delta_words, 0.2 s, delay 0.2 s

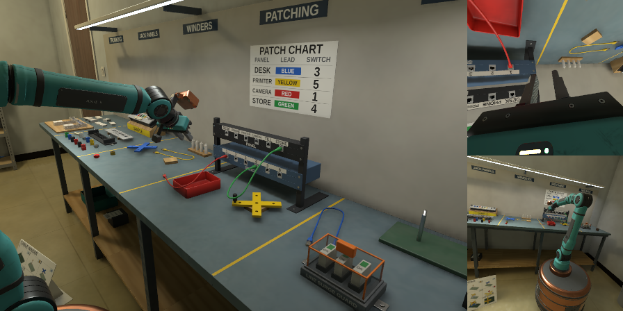R -185 278 1073, 29 68 67, -92 1 38, 28. Base. Camera 1284, 0 31 95, 100 0 0

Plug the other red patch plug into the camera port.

R left 45 down 30 away 17 tipnear 2 ccw 20 tipleft 1 B500500500
